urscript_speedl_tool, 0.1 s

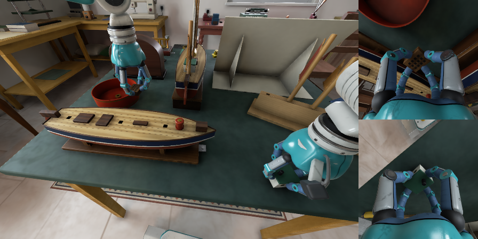R 230 289 126, 0 100 1, -6 -1 100, 31, tips 0 -22 121, 27 0 121, 0 22 121, -26 0 121. L -132 214 363, 0 100 0, 25 0 97, 38, tips 0 25 121, 24 0 122, 0 -26 122, -18 0 119. Base. Head 12 44. Camera 319, 0 70 72, 100 0 0

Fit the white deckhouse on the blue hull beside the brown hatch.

speedl(in_tool([0.008, 0.014, -0.092, 0.01, 0.00, -0.09]), a=5) # right
rq_move(223) # right
set_thumb([0.000, 0.000, 0.000]) # right
set_index([0.000, 0.000, 0.000]) # right
set_middle([0.000, 0.000, 0.000]) # right
set_ring([0.000, 0.000, 0.000]) # right
speedl(in_tool([0.021, -0.135, -0.040, 0.00, 0.00, -0.12]), a=5) # left
rq_move(209) # left
set_thumb([0.000, 0.000, 0.000]) # left
set_index([0.000, 0.000, 0.000]) # left
set_middle([0.000, 0.000, 0.000]) # left
set_ring([0.000, 0.000, 0.000]) # left
set_base([0.000, 0.000, 0.00])
set_head([0.00, 0.00])
